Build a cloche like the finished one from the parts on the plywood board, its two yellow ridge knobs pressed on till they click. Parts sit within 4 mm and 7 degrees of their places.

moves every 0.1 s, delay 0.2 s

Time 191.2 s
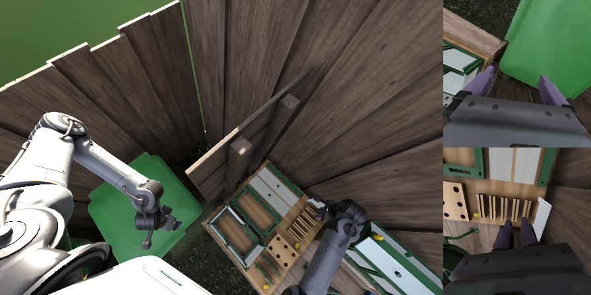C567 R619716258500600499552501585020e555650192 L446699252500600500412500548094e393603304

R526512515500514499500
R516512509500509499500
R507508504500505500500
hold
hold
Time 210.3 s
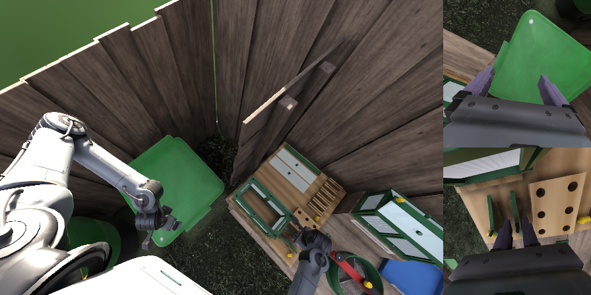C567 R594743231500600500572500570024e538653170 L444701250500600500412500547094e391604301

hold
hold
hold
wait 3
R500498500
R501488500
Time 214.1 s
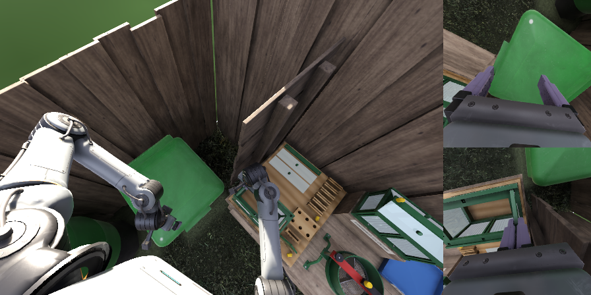C567 R530706287500600500431500572007e538651200 L444701250500600500412500547094e391604301

hold
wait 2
R500504500
R500508501
R501509501
R501508500
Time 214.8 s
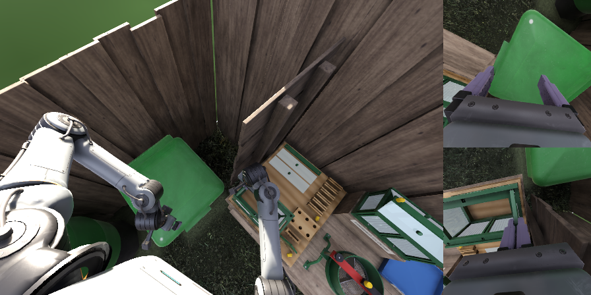C567 R530706287500600500430501571007e538651200 L444701250500600500412500547094e391604301

R500505499
hold
hold
R500500500500500500517
hold
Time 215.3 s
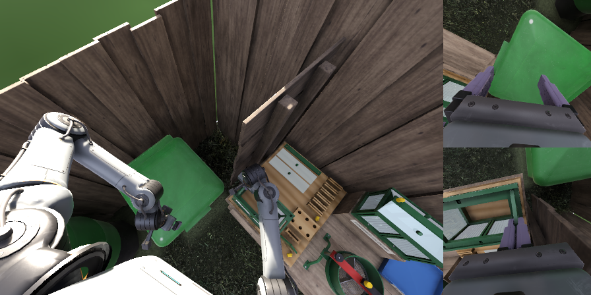C567 R530710288500600500430500571007e540651200 L444701250500600500412500547094e391604301

hold
hold
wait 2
R499494500
R499483500
R503475497500502500500
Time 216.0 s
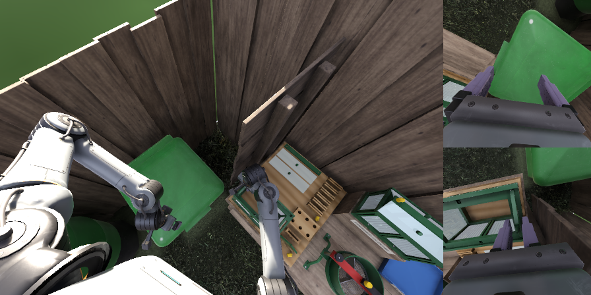C567 R530710288500600500430500571024e540651200 L444701250500600500412500547094e391604301

R509472491500505500500e484500493
R516478481500510500500e485502485
R523490472500515500500
R529499465500518500500
R531501464500519500500
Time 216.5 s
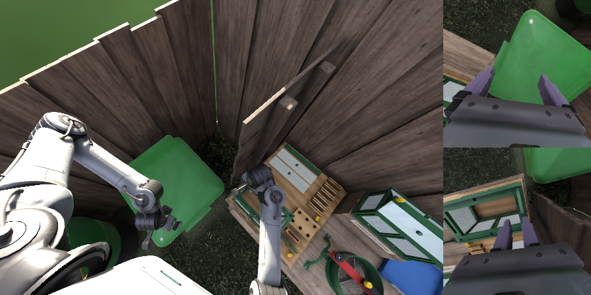C567 R534698283500600500436500577024e533651196 L444701250500600500412500547094e391604301

R530501464500519500500
R529501464499519500500
R530500464499519500500
R530500465500519499500e490497477
R530500465500518499500e489496479
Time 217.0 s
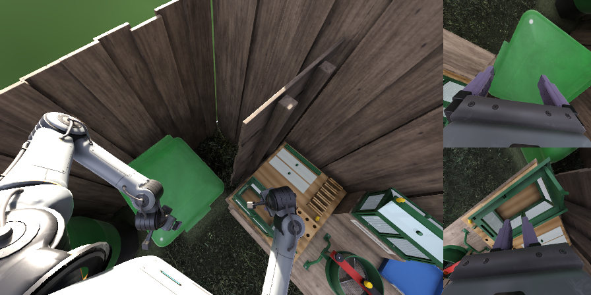C567 R550698264500600500467500594024e531653178 L444701250500600500412500547094e391604301

R529500465500518500500
R530500464500519500500
R530501464499519500500
R528503466499519500500
R526506469500518499500
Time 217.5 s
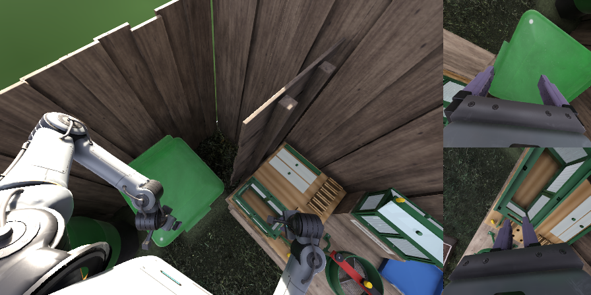C567 R567698244500600501502499600024e524651167 L444701250500600500412500547094e391604301

R522515473500518499500
R518525480500519500500
R513534486500519500500
R509541490500519500500
R507544491500518500500
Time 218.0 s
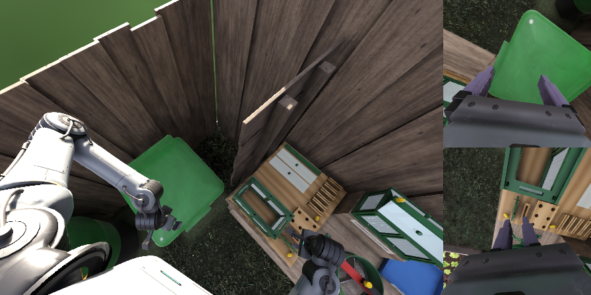C567 R580704229499600500538500593024e520649163 L444701250500600500412500547094e390604301

R507545492500518499500
R507539493500516499500
R505529494500513500500
R503518497500508500500
hold
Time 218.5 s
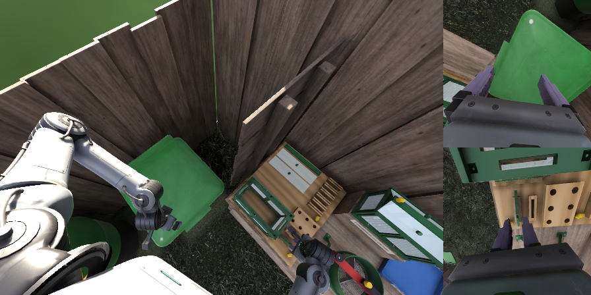C567 R585728224500600500567500574024e526650160 L444701250500600500412500547094e391604301

hold
hold
hold
R500507500
R500514500e506501499
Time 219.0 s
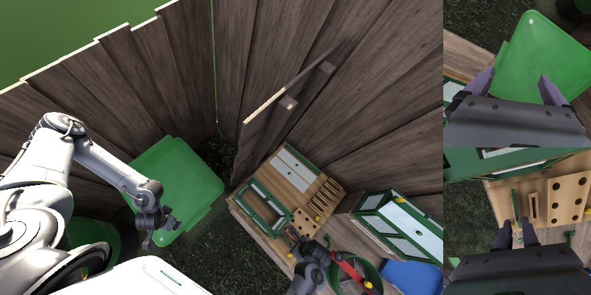C567 R586732223500600500572500570024e526650161 L444701250500600500412500547094e391604301

R500518500e508502499
R500520500e508502501
R499517500
R500511500
R501506500
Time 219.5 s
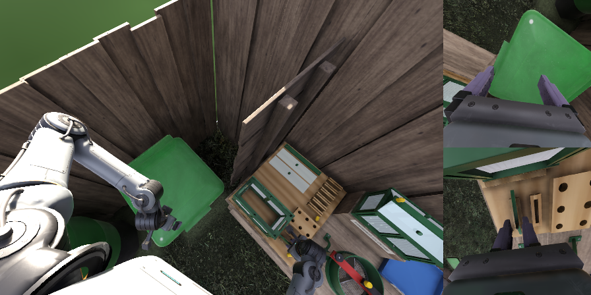C567 R585741223500600500572500570024e529651161 L444701250500600500412500547094e391604301

hold
hold
R500499500500500500476
hold
hold
hold
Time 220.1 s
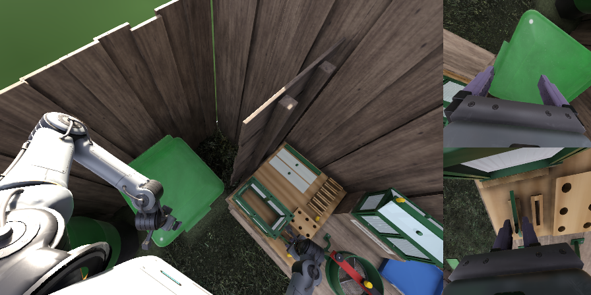C567 R586743223500600500572500570024e531651162 L444701250500600500412500547094e391604301

hold
hold
hold
Re493500505
Re486500511
Re485500514
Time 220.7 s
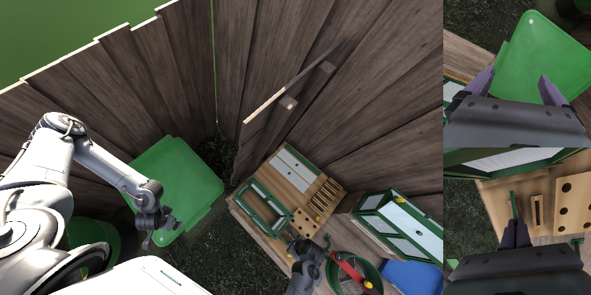C567 R586743223500600500572500570007e531651161 L444701250500600500412500547094e391604301

Re487499515
Re488499516
Re488499516
R499493500
R499482500
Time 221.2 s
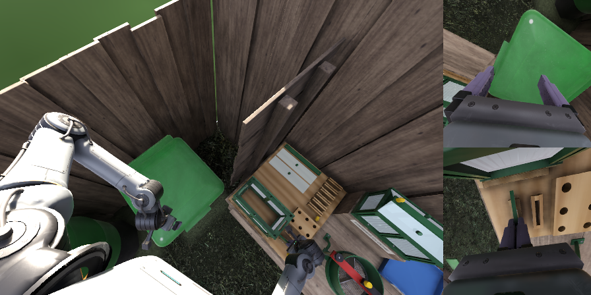C567 R586743223500600500572500570007e523651169 L444701250500600500412500547094e391604301

R501472499500499500500
R501467500500497500500
R500469500500492500500
R500474499500486500500
R501477499500482500500
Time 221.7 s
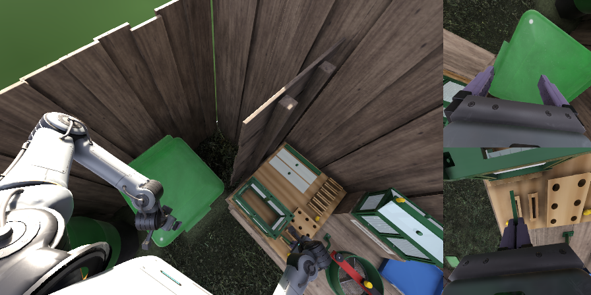C567 R586730223500600500569500572007e521650167 L444701250500600500412500547094e391604301

R501477500500481500500
R501477499500481500500
R500477499500482501500
R500477499500482501500
R500477500500481500500
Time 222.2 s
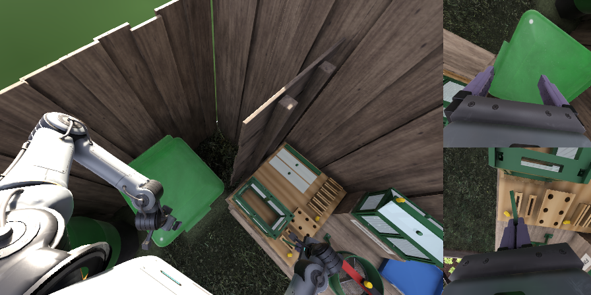C567 R586717222500600500541500591007e522649160 L444701250500600500412500547094e391604301

R500478500500481500500
R500479501500482500500
R498483505500482500500
R496488508500481500500
R493493512500481500500
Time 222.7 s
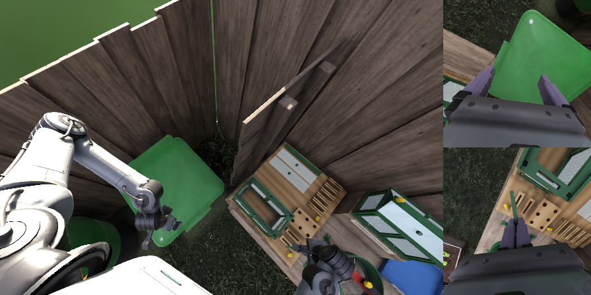C567 R586704223500600500507500600007e521649159 L444701250500600500412500547094e391604301

R490497515500482500500
R488501517500482500500
R488503519500482500500
R488503520500482500500
R488502520500481500500
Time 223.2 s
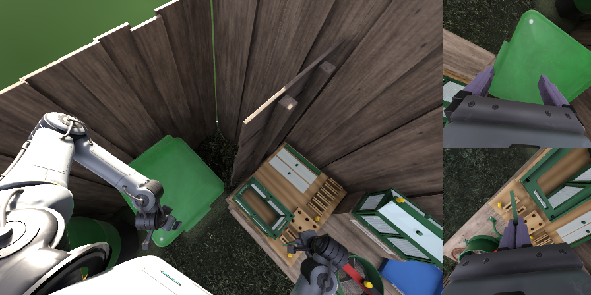C567 R581702230500600500471500596007e524649159 L444701250500600500412500547094e391604301

R487503519500481501500
R487505519500482501500
R489506518500483500500
R491506515500485500500
R494504510501490500500
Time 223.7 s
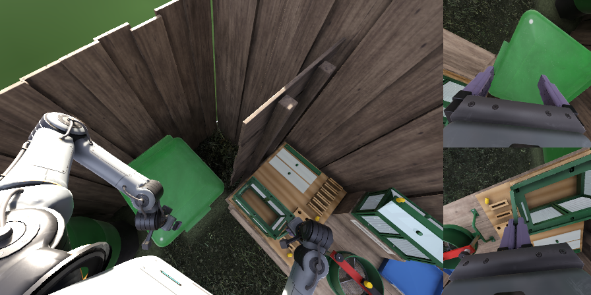C567 R574704240500600500442500582007e529651162 L444701250500600500412500547094e391604301

hold
hold
hold
R500504500
R500508500
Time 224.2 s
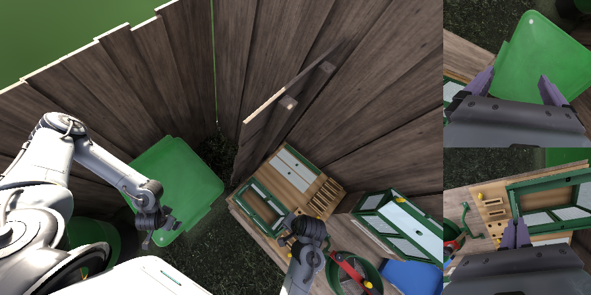C567 R572706244500600500430500572007e531652164 L444701250500600500412500547094e391604301

R500509500
R500508500
R500505500
hold
hold
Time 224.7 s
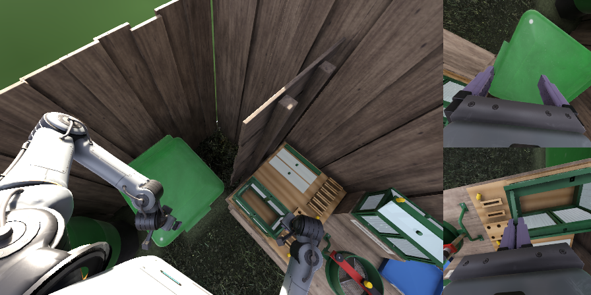C567 R572710244500600500430500572007e531652163 L444701250500600500412500547094e391604301

R500501500500500500517
hold
hold
hold
hold
hold
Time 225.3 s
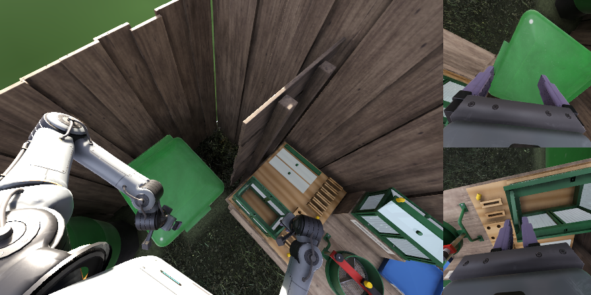C567 R572710244500600500430500572022e531652164 L444701250500600500412500547094e391604301

R500494500
R500485500
R500477505500500500506
R499471514499500501500
R498474527498500502500
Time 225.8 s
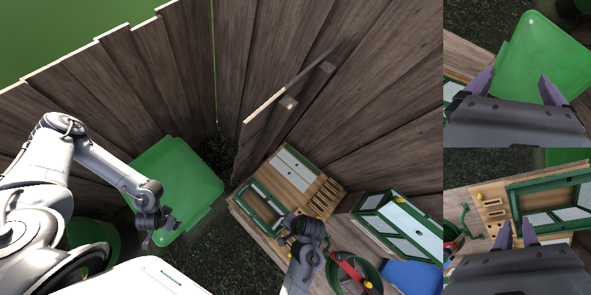C567 R572706245500600500430500572024e531652164 L444701250500600500412500547094e391604301

R498486538497500502500
R498495537497500502500
R498498528498500502500
R498499517
hold
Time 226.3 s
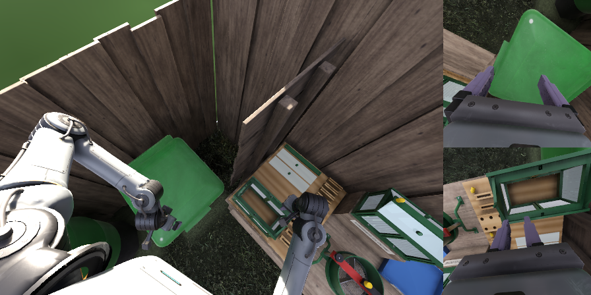C567 R570697261497600496431500572030e536653179 L444701250500600500412500547094e391604301

R500500501
hold
hold
B504499500
B514496500
B527492500
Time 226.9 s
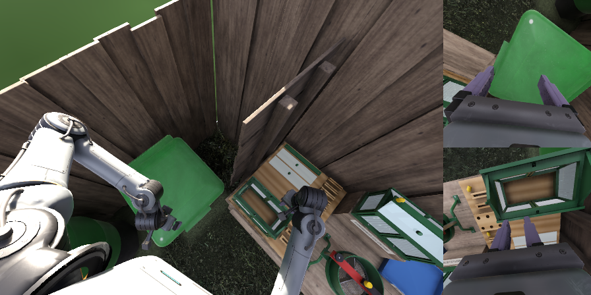C567 R570697264496600496430500572030e537653183 L444701250500600500412500547094e391604301

B540488500
B550485499
B555484499
B556484500
B553484500
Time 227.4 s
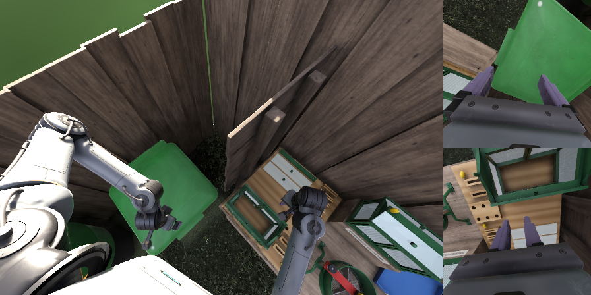C567 R571694267496600496431500573030e537651187 L445698255500600500412500548094e392601306

B545486499
B534490499
B521494500
hold
hold
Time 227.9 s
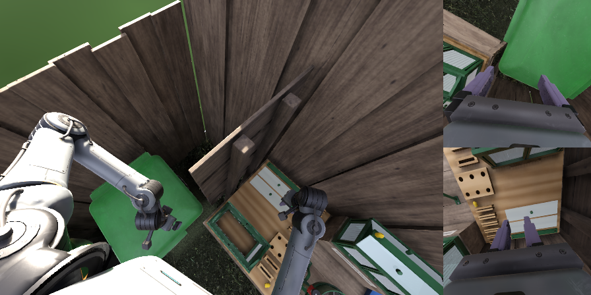C566 R573692268496600496431500573030e538649188 L447696256500600500412500548094e394599307

hold
hold
hold
hold
R500509503
